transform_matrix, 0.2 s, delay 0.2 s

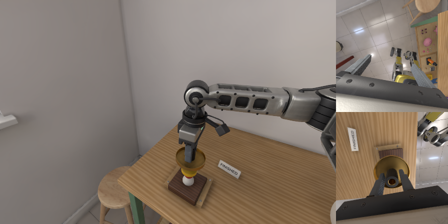R 409 -266 169, -1 0 -100, -59 81 0, 39. L 284 259 358, 0 0 -100, 0 -100 0, 110. Base. Camera 122 -40 519, 79 -39 -48, -44 -90 0
right matrix: -0.806 -0.592 -0.005 0.409 -0.592 0.806 0.002 -0.266 0.003 0.005 -1.000 0.169; gripper: 0.039
left matrix: 1.000 0.001 0.000 0.284 0.001 -1.000 -0.001 0.259 0.000 0.001 -1.000 0.358; gripper: 0.110
base: 0.000 0.000 0.000

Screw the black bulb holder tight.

right matrix: -0.796 -0.606 -0.005 0.409 -0.606 0.796 0.002 -0.266 0.003 0.005 -1.000 0.169; gripper: 0.019
